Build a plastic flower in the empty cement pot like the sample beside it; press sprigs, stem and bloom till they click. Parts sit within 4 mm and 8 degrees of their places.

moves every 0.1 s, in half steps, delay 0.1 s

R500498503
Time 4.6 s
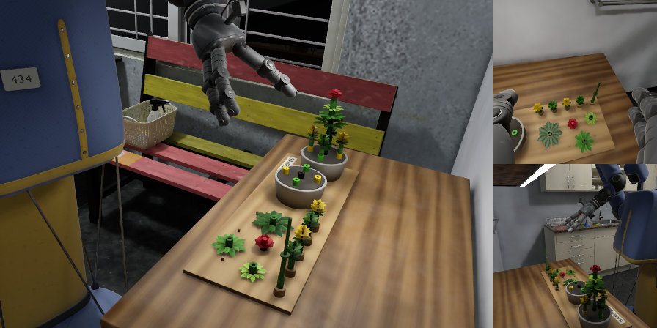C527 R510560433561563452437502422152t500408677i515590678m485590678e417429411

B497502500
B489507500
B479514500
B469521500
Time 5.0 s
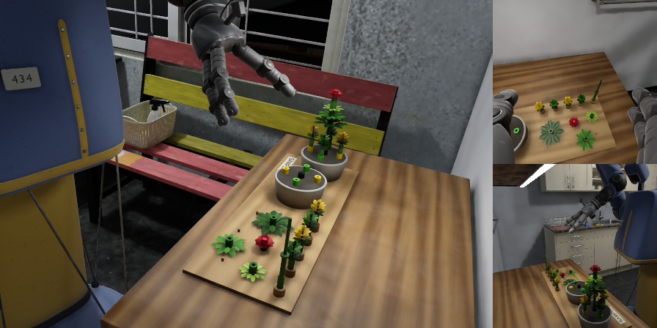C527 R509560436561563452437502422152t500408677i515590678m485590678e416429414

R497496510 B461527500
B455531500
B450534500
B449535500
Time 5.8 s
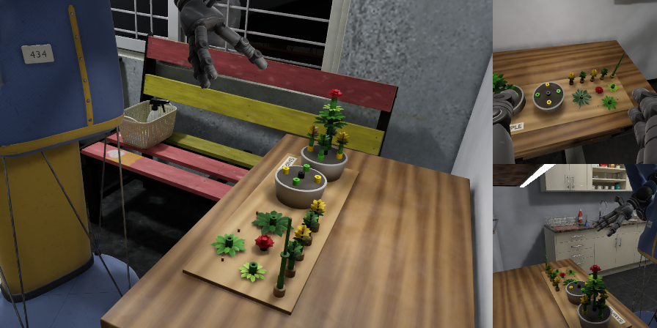C527 R497560484561563452437502422152t500408677i515590678m485590678e405429459

B475517500
B486510500
hold
hold
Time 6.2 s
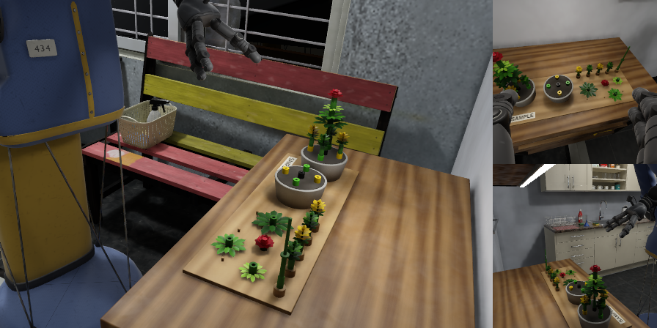C527 R494560495561563452437501422152t500408677i515590678m485590678e402429472

hold
hold
hold
hold
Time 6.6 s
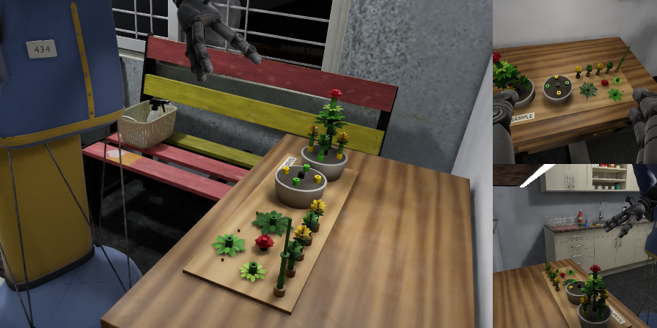C527 R494560494561563452437502422152t500408677i515590678m485590678e401429472

hold
hold
R509510487500506500500t500506500i500494500m500494500
R520522472500512500500t500512500i500488500m500488500
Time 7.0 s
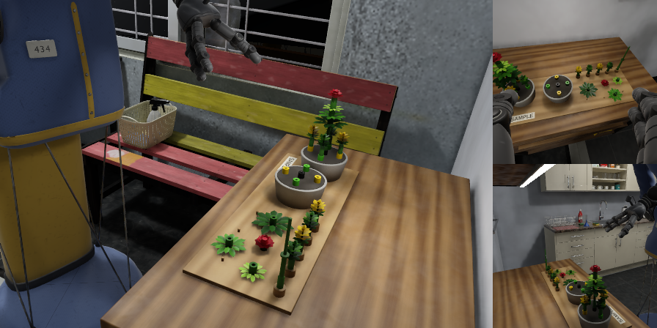C527 R494560494561563451437502423152t500408677i515590678m485590678e401429472

R532536456498516499500
R539546442498520499500t500510499i500490499m500490499
R545550434498524499500t500507499i500489499m500489499e559542503
R545552434497526500500t500507500i500489500m500489500e563548501
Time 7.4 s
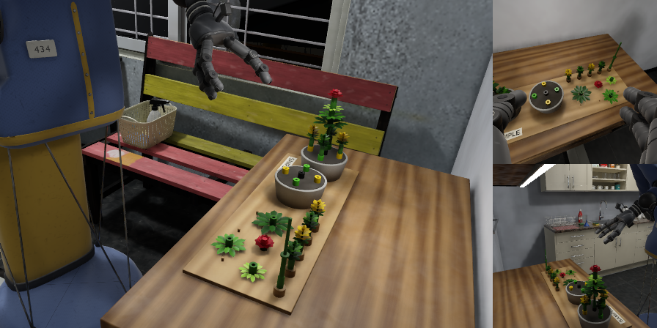C527 R502569482554563443426502432131t500422677i515576678m485576678e411435471

R542548439498524499500t500506500i500488500m500488500e567560479
R539544442498522499500t500507500i500487500m500487500
R539544439498522499500t500507500i500488500m500488500
R542548434498524499500t500508500i500488500m500488500
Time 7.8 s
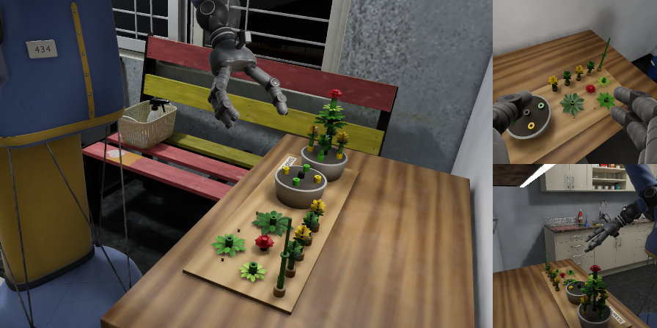C527 R511580467542562434415501447108t500430677i515561678m485561678e424447469

R544550433497524500500t500508500i500488500m500488500e558568478
R541548436497522500500t500509500i500488500m500488500e554570473
R540548440498522499500t500509500i500488500m500488500e550566482
R539544442498522499500t500510500i500488500m500488500e546562491
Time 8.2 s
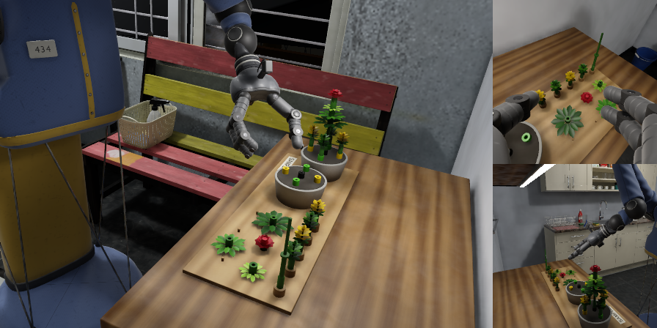C527 R521592451529562427407501463085t500440677i515547678m485547678e436461465

R539542442498520499500t500510500i500488500m500488500e543568482
R542546439498522499500t500511500i500489500m500489500e546580474
R545550431498524499500t500512500i500495500m500495500
R542548434498522499500t500512500i500496500m500496500
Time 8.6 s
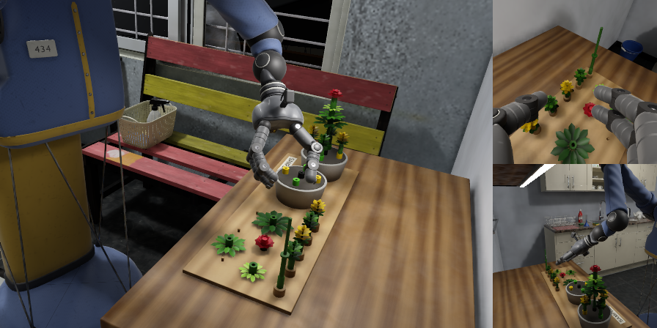C527 R530603437516562423402500480059t500452677i515534678m485534678e446476461

R536540447498518499500t500512500e535578489
R525528462498512499500t500504499i500495499m500495499e526566484
R515516476498508499500t500501500i500499500m500499500
R507506487t500504499i500498499m500498499
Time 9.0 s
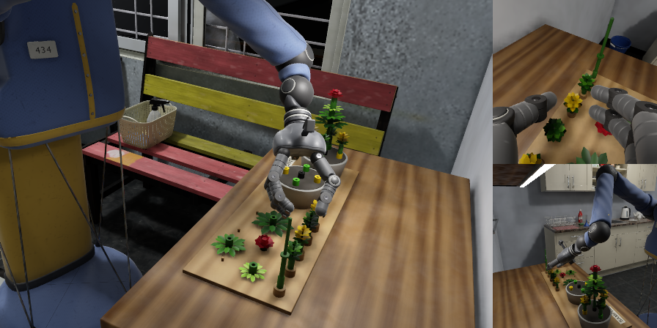C527 R537611426505562422400500493045t500463676i515530678m485530678e453491458

Rt500516497i500491498m500491498
R499498502500500500500t500504500i500501500m500501500
Ri500503501m500503501
hold
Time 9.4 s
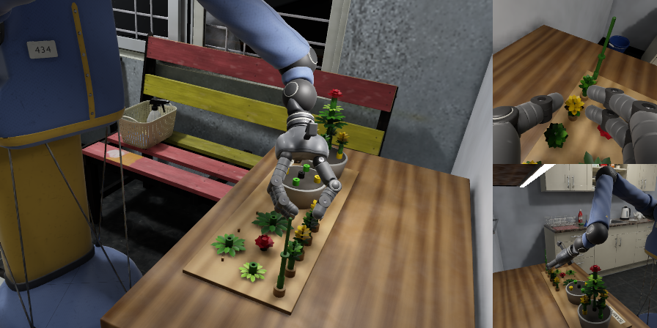C527 R537612425505562421400500494033t500471675i515527677m485527677e454494458

R500508497
R500522490
R499530487
R500532490
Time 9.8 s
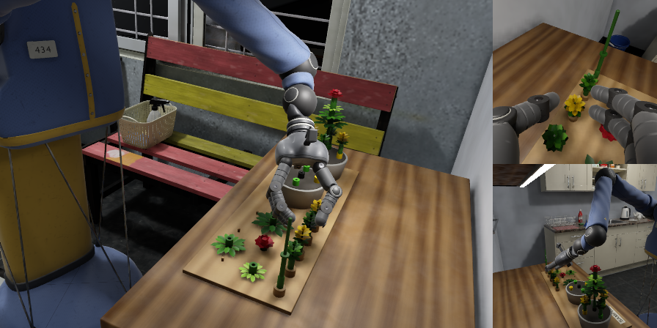C527 R537616423504562421400500494041t500467676i515531678m485531678e455496457

R498526496
R497520500
R499510502
hold
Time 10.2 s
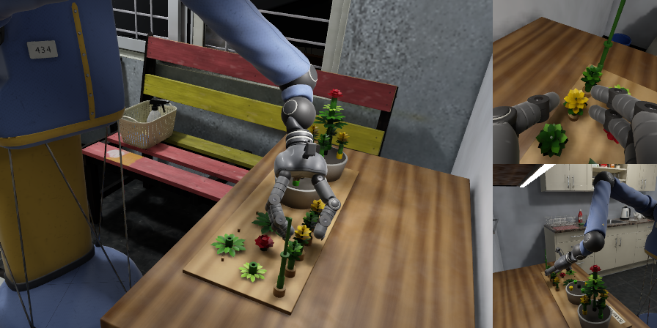C527 R538622422505562421400500494041t500467676i515531678m485531678e457500456

hold
Rt500504500i500495500m500495500
hold
Rt500504500i500495500m500495500
Rt500504500i500495500m500495500
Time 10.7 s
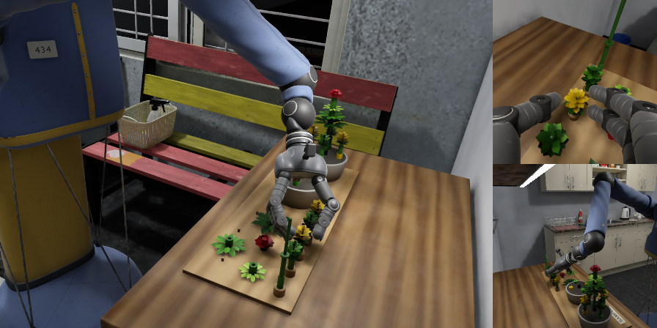C527 R538622422505562421400500494034t500471676i515527678m485527678e457501456

Rt500504500i500495500m500495500
Rt500504500i500495500m500495500
Rt500500501i500499500m500499500
Rt500503499i500498499m500498499
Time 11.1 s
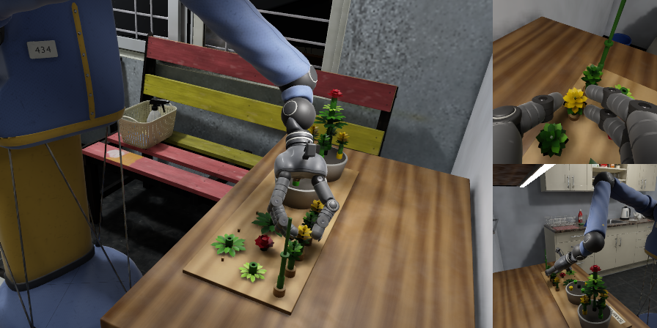C527 R538622422505562421400500494028t500473677i515524678m485524678e457501456

Rt500506497i500496498m500496498
Rt500508497i500495498m500495498
hold
Rt500507498i500495499m500495499
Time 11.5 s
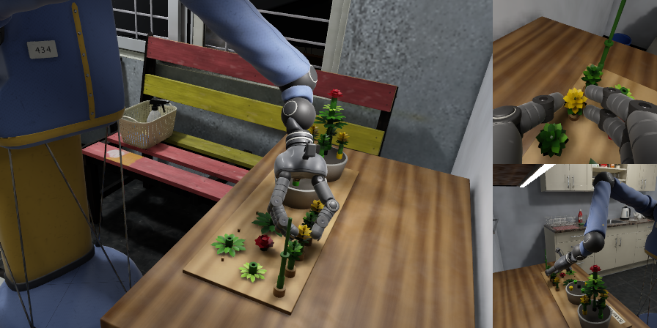C527 R538622422505562421400500494026t500474676i515523678m485523678e457501456

hold
hold
Ri500495499m500495499
hold
R498496503
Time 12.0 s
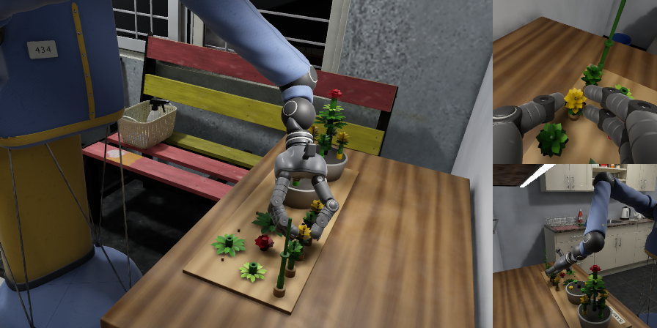C527 R538622422505562421400500494025t500475676i515522678m485522678e457501456

R496494505
hold
R497496500
hold
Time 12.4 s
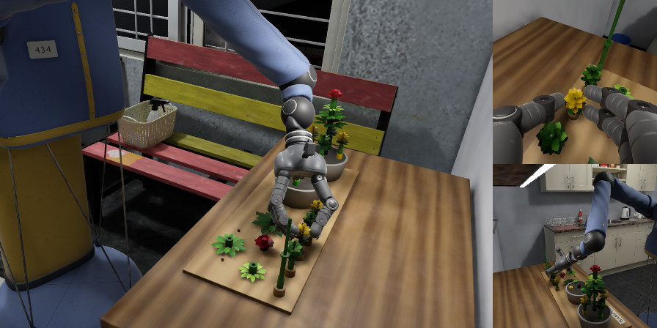C527 R537621422505562421400500494024t500475676i515522678m485522678e457500456

hold
R499484502
R498464503
R500442510500496500500
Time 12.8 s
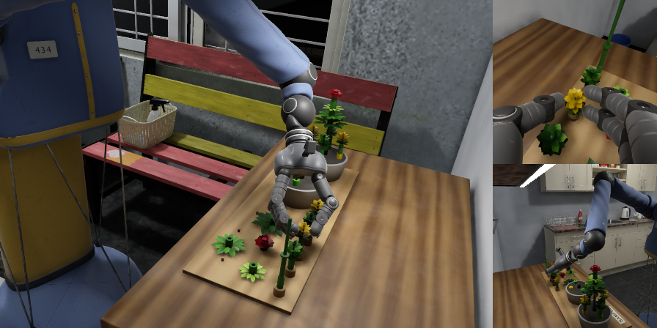C527 R537619422505561421400500494024t500475676i515522678m485522678e456499456

R502428521500492500500
R506418536500486500500
R509418553500478500500e472432515
R512430565500472500500e471434516
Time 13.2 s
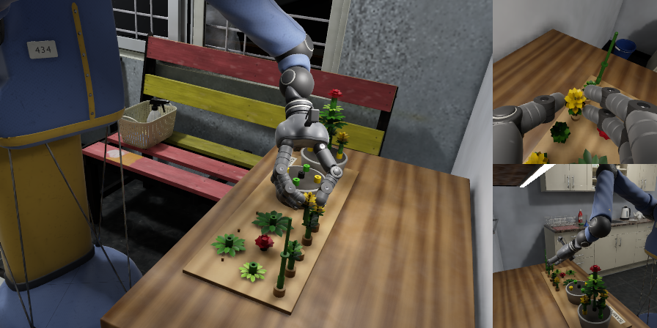C527 R539603428512561422401500485024t500476676i515522678m485522678e452488457

R513450574500466500500e475448514
R515472578500464500500
R516488581500464500500
R514498579500464500500
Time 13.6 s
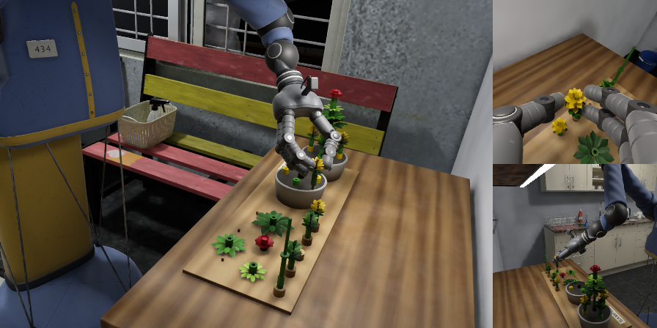C527 R543594445531561427408500460024t500476676i515522678m485522678e446475461

R515500578501464498500
R515502578503466500500
R515510578502466501500e501514471
R514518569500468500500e506528460
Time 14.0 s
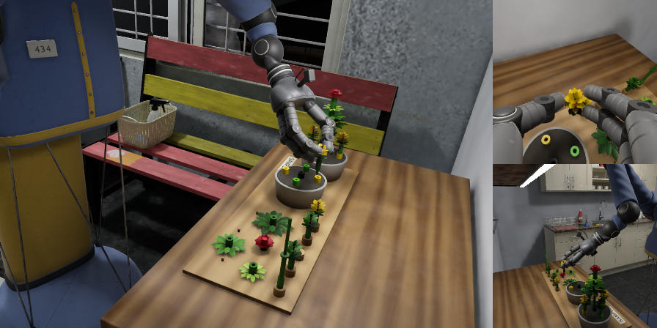C527 R547595463549561438422500438024t500476676i515522678m485522678e443471463

R512522558501472498500e508532461
R508520543501478498500e508534461
R503514527500486500500t500506499i500495499m500495499e509534464
R501506516e506524475
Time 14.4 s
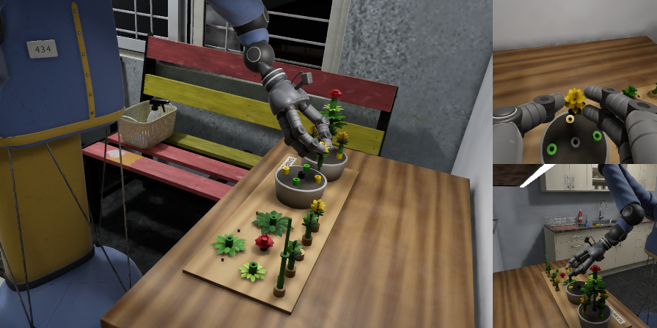C527 R550600474560561448435500424024t500476676i515522678m485522678e445477456

R499500504500498500500
R499498502
Rt500507498i500494498m500494498
hold
R499502502
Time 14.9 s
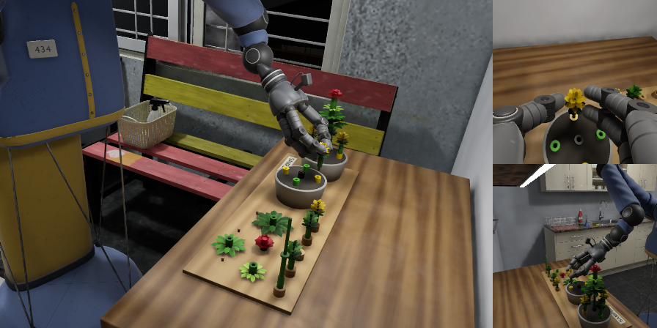C527 R550600475561561450436500423023t500476676i515521678m485521678e445479453

R499506502
R497508500
R497508500
R499510502
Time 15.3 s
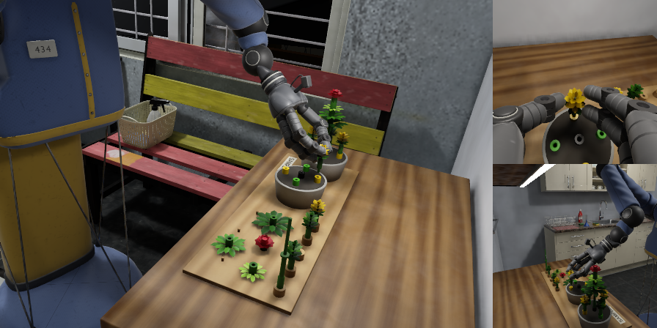C527 R550602475561561450436500423023t500476676i515521678m485521678e446480453

R499510502
R499508502
R500506500
R497504500
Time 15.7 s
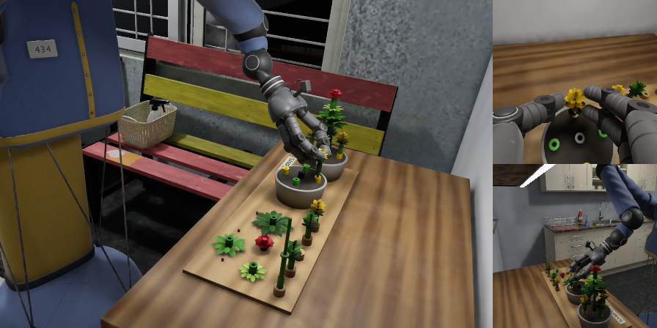C527 R550604475561561450436500423022t500476676i515521678m485521678e447482453

hold
R499498502
hold
Rt500508497m500494498
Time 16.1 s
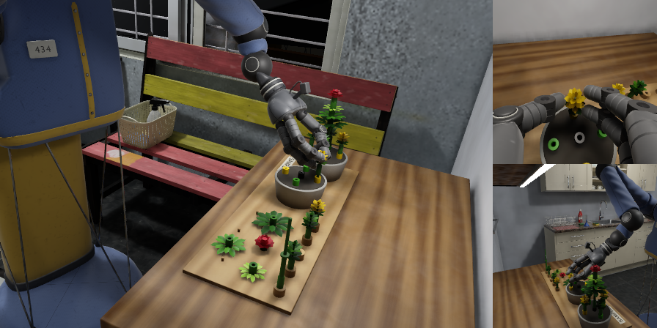C527 R550605475561561450436500423022t500476676i515521678m485521678e447482453

R499500502t500513496i500491498m500490497
R499506502
R499508502i500490497
R499508502
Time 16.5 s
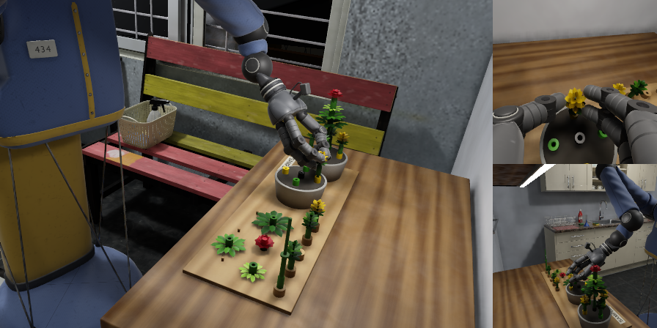C527 R551606475561561450436500423022t500477676i515521678m485521678e448483453

R498508503t500513495
R498508503
R499508502
hold
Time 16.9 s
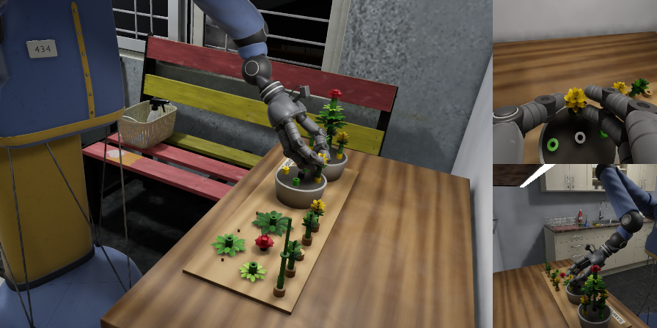C527 R551607475561561449436500423024t500476676i515523678m485522678e448484453

hold
R498502503t500508498i500493498m500494498
R498498503t500501500i500499500m500499500
Rt500499500i500501500m500501500
Rt500498500i500502500m500502500
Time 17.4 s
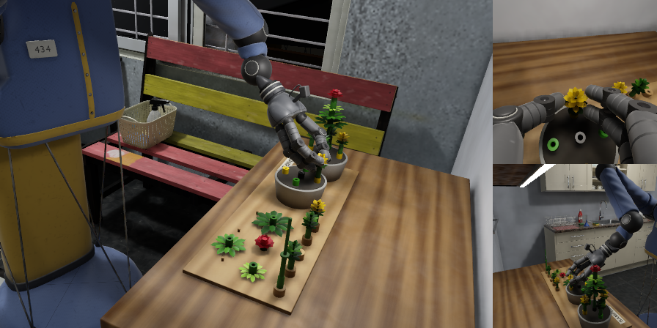C527 R551607475561561450436500423026t500475677i515524679m485523678e448484453

R499498502t500497500i500503500m500503500
Rt500496499i500504499m500505499
Rt500496500i500504499m500506500
Rt500498500i500502499m500503500
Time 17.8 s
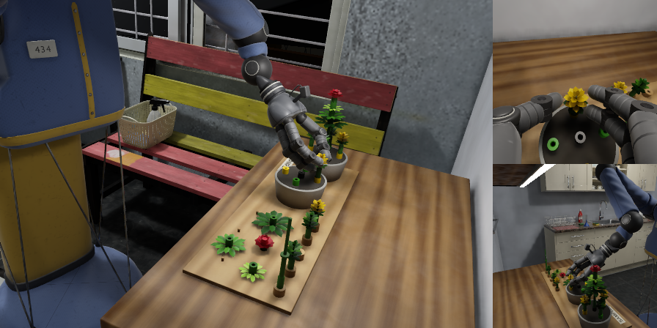C527 R551607475561561450436500423034t500471676i515528679m485527678e448484453

R498494503t500497500i500503500m500504500
R495478504m500502500
R485460504t500498500
R462450498498502499500
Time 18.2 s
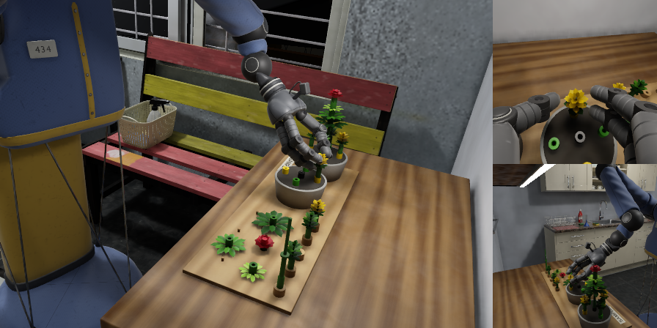C527 R550605476561561450436500423041t500468676i515531678m485531678e448483453

R442448488498504499500
R435454468500506497500e461456472
R437462444500508497500e458460462
R448476425498508499500
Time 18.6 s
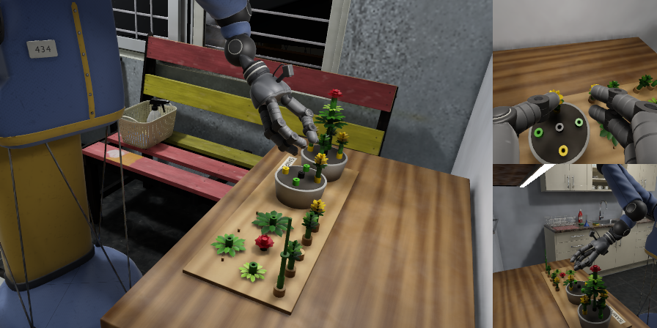C527 R538594470561560447434501425041t500467676i515531678m485531678e440473450

R459488414497508500500
R465496408498508499500
R469498409497508498500
R474504410497508498500e473504449
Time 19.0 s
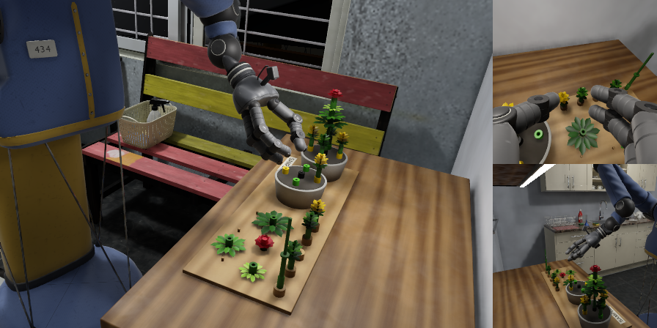C527 R529592451558558444430501429041t500467676i515531678m485531678e431469437

R480512412497508498500e475510450
R489524413498506499500e481524447
R498536414498506499500
R506548420498506499500
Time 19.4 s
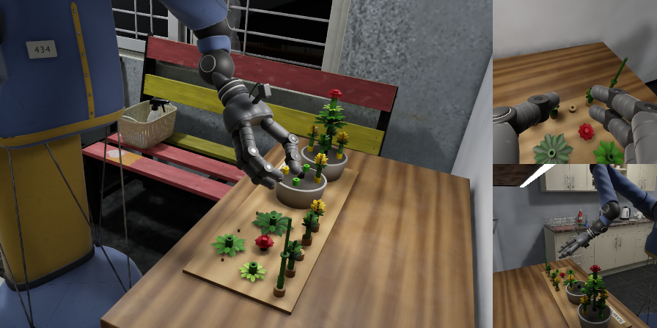C527 R525596430556557440426501432041t500467676i515531678m485531678e425471426

R513554431498504499500
R514550443498502499500
R512540457
R509528474
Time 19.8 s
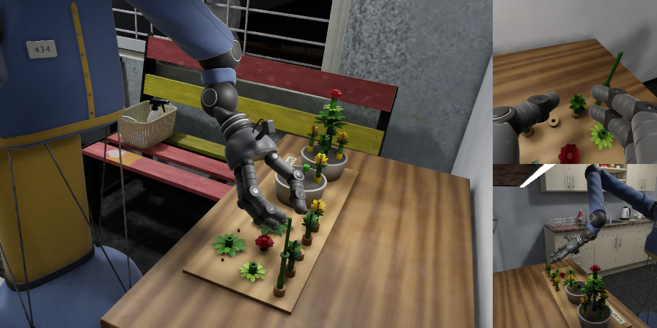C527 R527608414555556438425501434041t500467676i515531678m485531678e425480416

R505516486e502534477
R502504494e499530477
hold
hold
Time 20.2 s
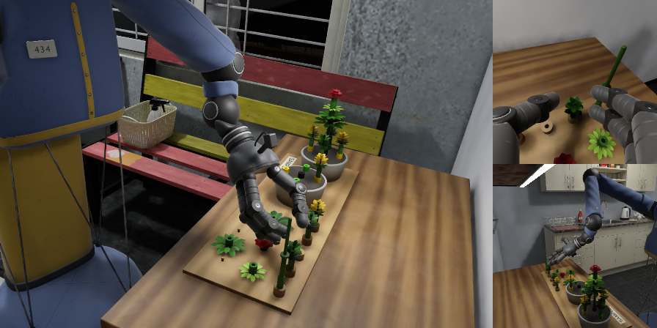C527 R528611411555556437424501435041t500467676i515531678m485531678e425486412

hold
hold
hold
R501498506
hold
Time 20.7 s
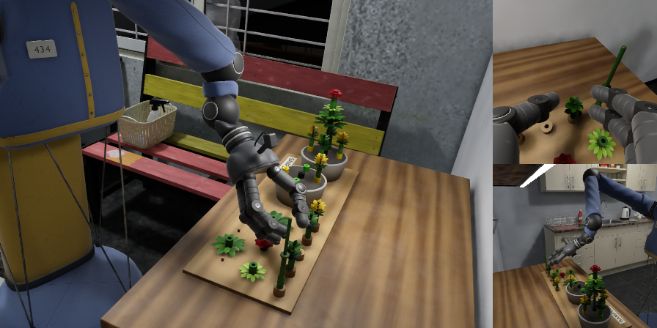C527 R528611411555556437424501434041t500467676i515531678m485531678e425486411

hold
hold
R505512496498502499500
R510528490e509548477
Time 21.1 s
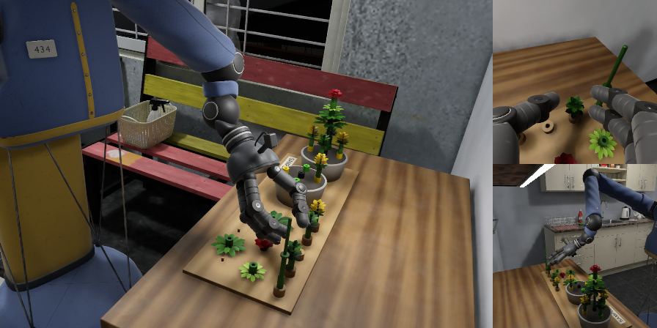C527 R529612411555555437424501434041t500467676i515531678m485531678e425486411

R510534490e502566460
R506532492e502554470
R503524500
R499516504
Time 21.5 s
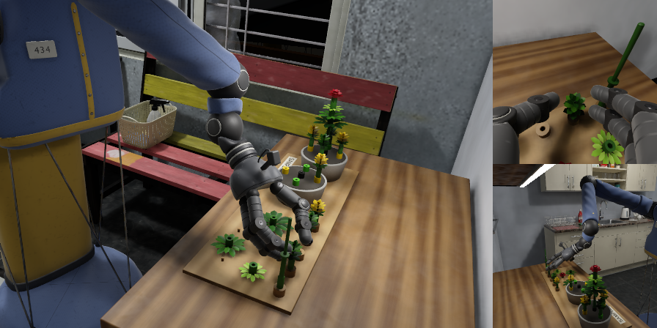C527 R531619408554555437424501435041t500467676i515531678m485531678e426497407

R499508504
hold
R499498502
Rt500504500i500496500m500496500
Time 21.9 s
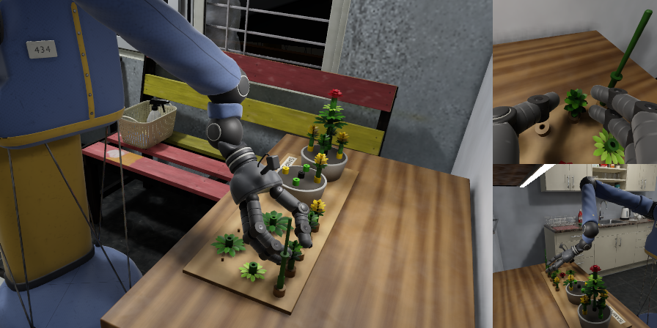C527 R531621409555555437424501435041t500467676i515531678m485531678e427499406

Ri500495500m500495500
Rt500504500i500495500m500495500
Rt500504500i500495500m500495500
Rt500504500i500495500m500495500
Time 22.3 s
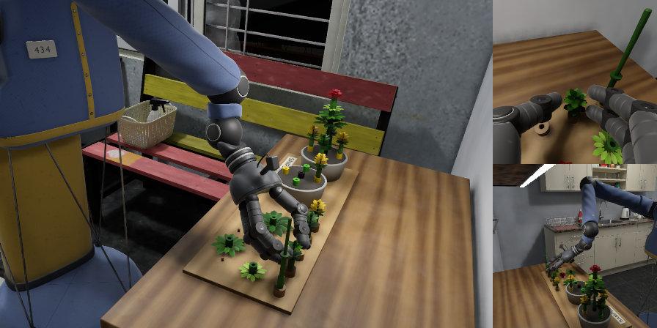C527 R531621409555555437424501435033t500471676i515527678m485527678e427499406

Rt500504500i500495500m500495500
Rt500499500i500499500m500495500
Rt500502499i500498499m500498499
Rt500505498i500496498m500497498
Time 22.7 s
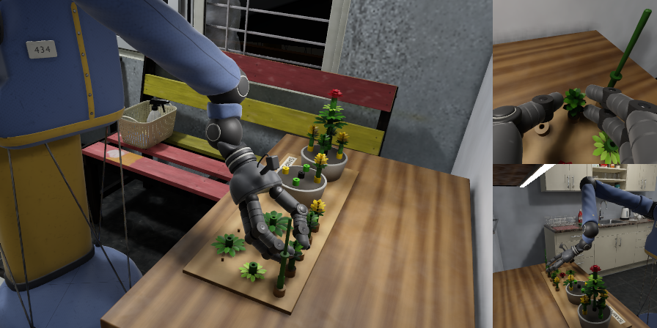C527 R531621409555555437424501435029t500472677i515524679m485523679e427499406

Rt500507498
Ri500497499
hold
hold
R500478503t500504499
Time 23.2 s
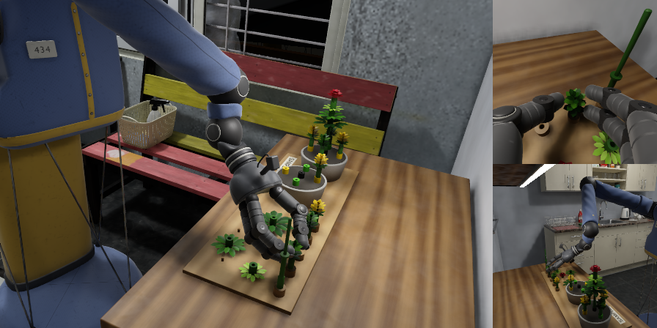C527 R531621409555555437424501435026t500474676i515523678m485523677e427499406

R500458507
R498450530499496502500
R499452556499492502500
R501448574500490500500
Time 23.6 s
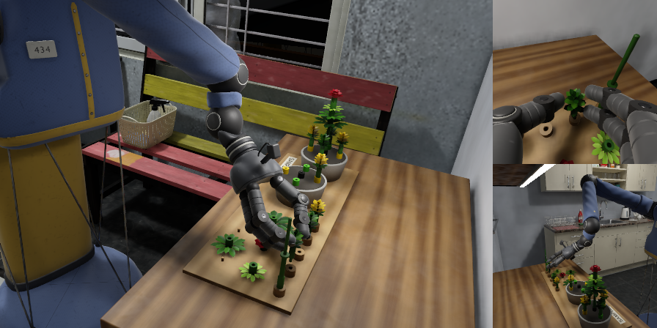C527 R530615411555555437425500434026t500475676i515523678m485523677e426494407

R500448586500490500500
R501450592500488500500e509464536
R502456593500488500500t500504499i500496499m500497500e510468537
R504464594500486500500t500505498m500496499e513476537
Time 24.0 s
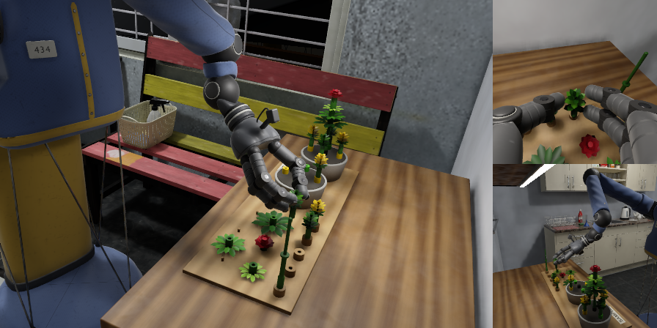C527 R531604429560555442431500428025t500475676i515523678m485523677e427485415

R509474597500486500500
R513482598500486500500i500496499
R516492601500484500500t500505499
R520500598500482500500
